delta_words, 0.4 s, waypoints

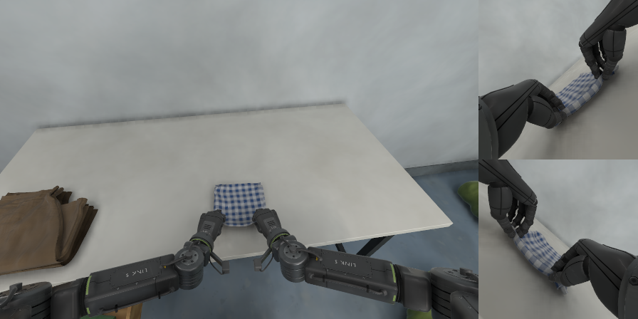R 52 631 341, -22 85 47, -27 -52 81, 0, tips 12 31 106, 16 44 106, 3 44 107, -11 39 102, -23 40 92. L -56 630 333, 17 85 49, -18 52 -84, 0, tips 13 -34 104, 17 -47 105, 4 -48 105, -11 -43 102, -23 -43 92. Base. Head 0 46. Camera 1453, 0 72 70, 100 0 0

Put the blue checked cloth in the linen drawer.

R right 6 down 1 near 72 tipaway 9 ccw 3 tipleft 4 open 1t503526489i500485494m501491495r500500500l500500500 L right 5 down 1 near 78 tipaway 9 ccw 4 tipright 3 close 1t502482492i499512495m500506498r500501500l500500500 B500500500
